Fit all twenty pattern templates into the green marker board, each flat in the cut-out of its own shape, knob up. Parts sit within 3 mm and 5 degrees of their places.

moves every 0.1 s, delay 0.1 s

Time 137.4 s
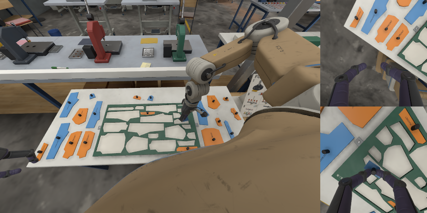C556 R537632315500600500422500438007t500488645i500512646e580539335 L382603259500600500578500562033t500525646i500475647e367513212 E472556

R506520492t500508497i500488495
R502515497t500507497i500489495
R501508499500500500500t500506497i500491496
Rt500504499i500494498
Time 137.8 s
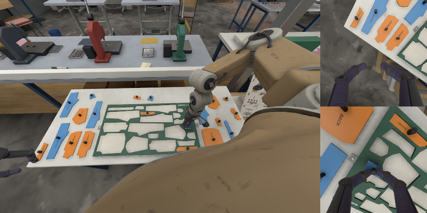C556 R539640313501600499417500444008t500488646i500512646e581544334 L382603259500600500578500562033t500525646i500475647e367513212 E472556

hold
R500499499
Rt500504498
R500499500500499501500
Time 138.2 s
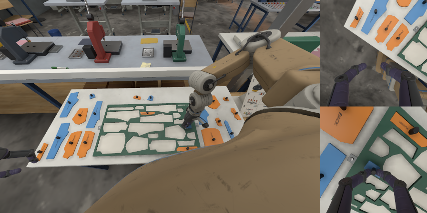C556 R539640313500600499417500445009t500487646i500512646e581544335 L382603259500600500578500562033t500525646i500475647e367513212 E472556

R500500501501498502500
R500501500501498501500
R500502499
R500503499
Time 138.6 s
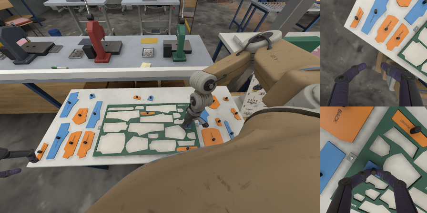C556 R539640313499600500418499443009t500487646i500512646e581545334 L382603259500600500578500562033t500525646i500475647e367513212 E472556

R501503499
R501503499
R501502499
hold
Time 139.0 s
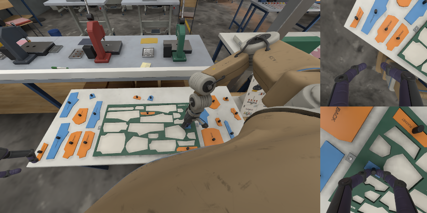C556 R539642313499600500418499443009t500487645i500512646e581546334 L382603259500600500578500562033t500525646i500475647e367513212 E472556

Rt500505498i500492497
Rt500507498i500491496
Rt500508497i500489495
Rt500506498i500491497
Rt500502499i500497499
R500499499t500498500i500501500
R501497499t500496500i500503500
R501494499t500495500i500505500
R501487500t500488500i500513500
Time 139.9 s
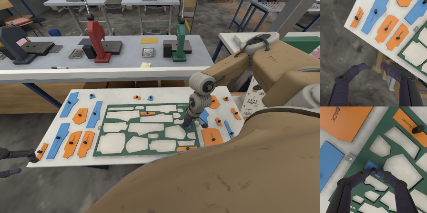C556 R539641313499600500418499443014t500484645i500515646e582545334 L382603259500600500578500562033t500525646i500475647e367513212 E472556

R502480500500499500500t500491500i500511500
R511475505500497500500
R525476512500494500500i500503500
R544484520500489500500
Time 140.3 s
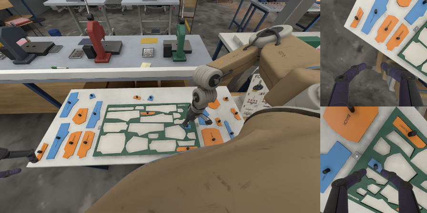C556 R544632316499600500421499439034t500475646i500525646e590539332 L382603259500600500578500562033t500525646i500475647e368513212 E472556

R557494524500485500500
R566499526500483499500
R567500524501482499500
R567499521501482499500
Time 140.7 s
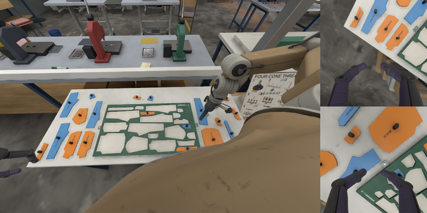C556 R569631326499600499437499422034t500475646i500525646e615537313 L382603259500600500578500562033t500525646i500475647e367513212 E472556

R567499518501483499500
R569499515501483499500
R568499512501482499500e518503465
R569498510500482499500e512506471
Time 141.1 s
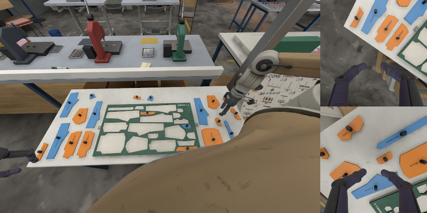C556 R598631333499600500458499409034t500475646i500525646e627536295 L382603259500600500578500562033t500525646i500475647e367513212 E472556

R565499507500484499500
R553505504501487499500
R539511502501490498500
R521513501501494498500
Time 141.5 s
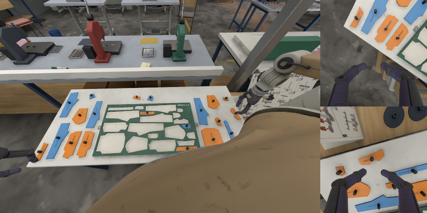C556 R620633335499600499476499403034t500475646i500525646e629537289 L382603260500600500578500562033t500525646i500475647e367513212 E472556

R506513500
R499508500
R499502499
hold
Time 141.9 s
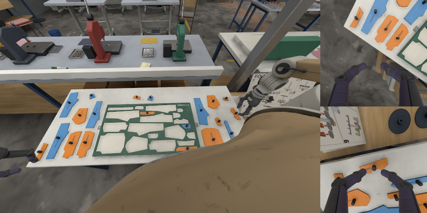C556 R622637335500600500478500403034t500475646i500525646e629537291 L382603259500600500578500562033t500525646i500475647e367513212 E472556

hold
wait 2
R499498499
R497498499
hold
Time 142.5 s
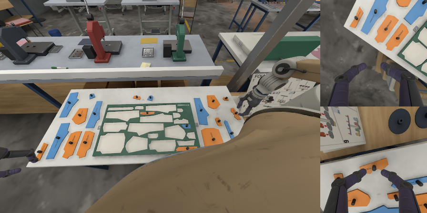C556 R622637335500600500478500403034t500475646i500525646e629538291 L382603259500600500578500562033t500525646i500475647e367513212 E472556

hold
hold
R500504498t500504500i500496500
R499511498
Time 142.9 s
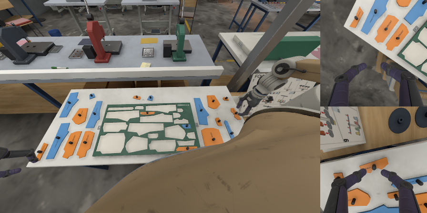C556 R621638335500600500478500403034t500475646i500525646e628538291 L382603259500600500578500562033t500525646i500475647e367513212 E472556

R499513498i500496500
R500510499t500504500i500496500
R500507498i500496500
R499503499t500504500i500496500
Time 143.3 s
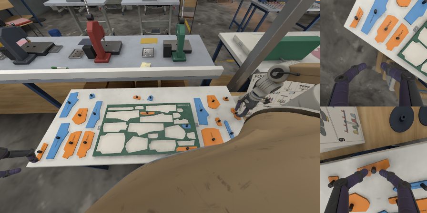C556 R621643335500600500478500403024t500480645i500520646e627538294 L382603259500600500578500562033t500525646i500475647e367513212 E472556

Rt500504500i500496500
Ri500496500
Rt500504500i500496500
Rt500504500i500496500
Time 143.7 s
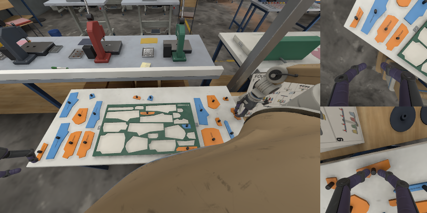C556 R621644335500600500478500403015t500485645i500516646e627538294 L382603259500600500578500562033t500525646i500475647e367513212 E472556

Ri500496500
Ri500496500
Rt500502499i500496498
Rt500506498i500491496
R500497499t500510495i500485493
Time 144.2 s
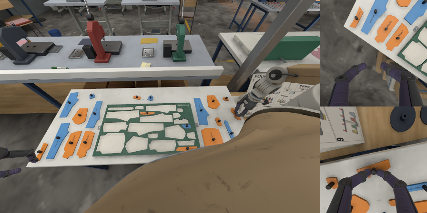C556 R621644335500600500478500403010t500487646i500513646e627538294 L382603259500600500578500562033t500525646i500475647e367513212 E472556

R500489498
R499480498t500510496
R495470498500502500500i500485494
R489466497500506500500
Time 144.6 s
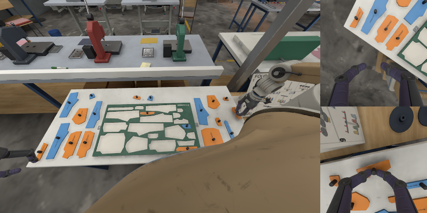C556 R621637335500600500477500403007t500488645i500512646e629537290 L382603259500600500578500562033t500525646i500475647e367513212 E472556

R468475494500518500500
R446488491500529500500
R433497489499535501500
R430499488499538501500
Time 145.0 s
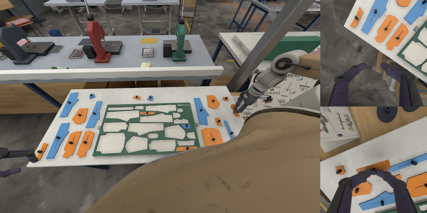C556 R605630333500600501450501413007t500488645i500512646e628537293 L382603260500600500578500562033t500525646i500475647e367513212 E472556

R431499487499538501500
R433498487500537501500
R432498487500537501500
R432499487499537501500e453498555
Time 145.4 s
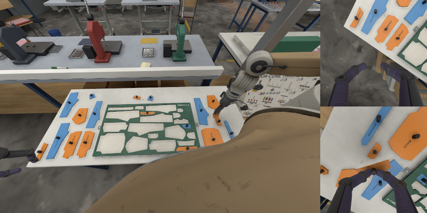C556 R577630328501600501412501452007t500488645i500512646e617537311 L382603259500600500578500562033t500525646i500475647e367513212 E472556

R431499487499538501500e443499554
R432498488500538501500e435501548
R432499487500537501500
R438501488499535501500
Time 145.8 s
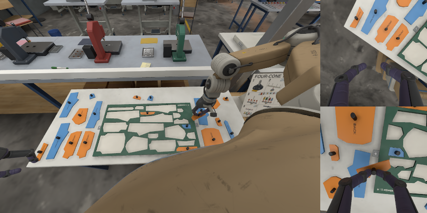C556 R549631324501600501400501503007t500488645i500512646e591537331 L382603259500600500578500562033t500525646i500475647e367513212 E472556

R455509490499526501500
R476518494500515501500
R491519498
R499516499
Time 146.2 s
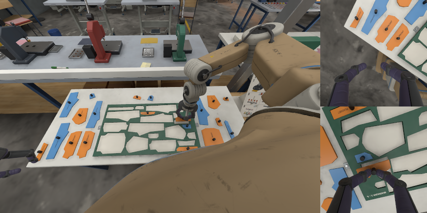C556 R533636321501600500406501534007t500488645i500512646e576543336 L383603259500600500578500562033t500525646i500475647e368513212 E472556

R501508499
hold
hold
hold
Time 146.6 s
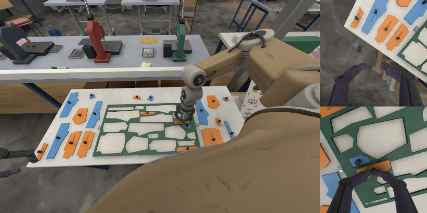C556 R532639321500600500406500535007t500488645i500512646e576544336 L382603259500600500578500562033t500525646i500475647e367513212 E472556

hold
hold
R502499500
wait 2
R501499499
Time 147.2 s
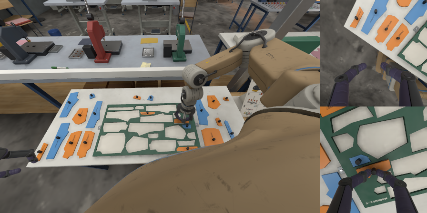C556 R533639321500600500406500535007t500488645i500512646e577544336 L382603259500600500578500562033t500525646i500475647e367513212 E472556

hold
R501499499
R501500499499499500500
R502501500499498500500
R501502500
R501502500500499501500
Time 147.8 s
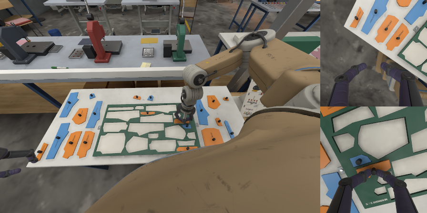C556 R533640321500600499406501533007t500488645i500512646e577545335 L382603259500600500578500562033t500525646i500475647e367513212 E472556

R501503500
R501503499500500500500
R501503499
R500502499
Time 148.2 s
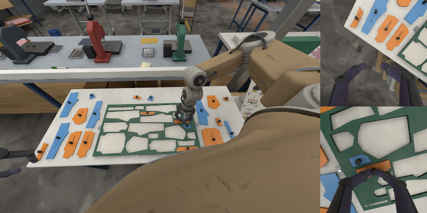C556 R533642321500600499405500533007t500488645i500512646e577546335 L382603259500600500578500562033t500525646i500475647e367513212 E472556

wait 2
R501500499
hold
Rt500507497i500489496
Rt500502499i500496499
R501499499t500499500i500501500
R501497499t500497500i500503500
R501495499t500495500i500505500
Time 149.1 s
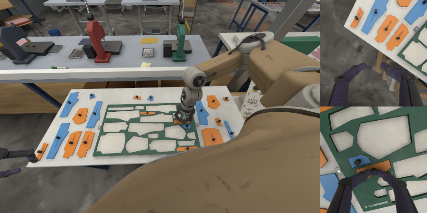C556 R533642321500600499405500532010t500487645i500513646e577546335 L382603259500600500578500562033t500525646i500475647e367513212 E472556

R501487499t500487500i500512500
R502480500t500489500e503485502
R510475505i500508500
R522475510t500498500
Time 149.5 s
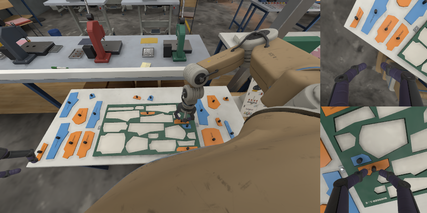C556 R533636322500600499405500532032t500475646i500524646e580540335 L382603259500600500578500562033t500525646i500475647e367513212 E472556

R538483519
R552493527
R560499531
R561500531
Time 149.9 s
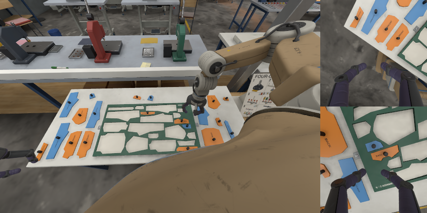C556 R550630331499600499405500533035t500474646i500525646e601537326 L382603259500600500578500562033t500525646i500475647e367513212 E472556

R560499531
R558498530501500499500
R558499530
R557499530
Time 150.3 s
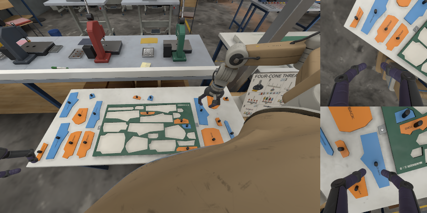C556 R576631344499600499406500533035t500474646i500525646e614536314 L382603259500600500578500562033t500525646i500475647e367513212 E472556

R558499530
R558499529
R557499529e496498505
R554499529e488498513
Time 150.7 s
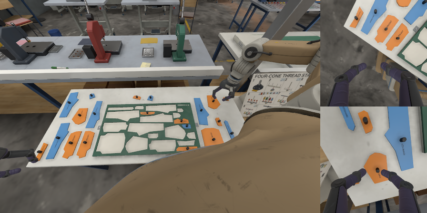C556 R600631356499600499406499533035t500474646i500525646e616536312 L382603259500600500578500562033t500525646i500475647e367513212 E472556

R543504524
R529510516
R515514508
R504513503
